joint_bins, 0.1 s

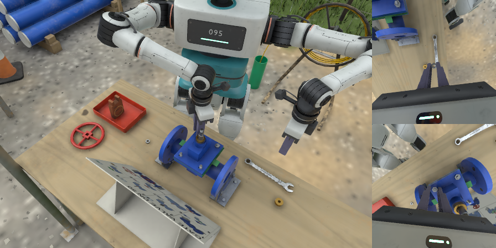R joints 109 11 -107 100 -74 74 -35, 390 6 174, 0 0 -100, 87 50 0, 23. L joints 117 62 -112 111 -78 88 114, 420 307 218, 0 0 -100, -93 37 0, 16. Torso joints 353. Base. Camera 991 87 962, -61 -13 -78, -24 97 3

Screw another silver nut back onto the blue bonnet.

126 128 130 128 126 130 85 46 128 128 128 128 128 128 128 1 128 128 128 128
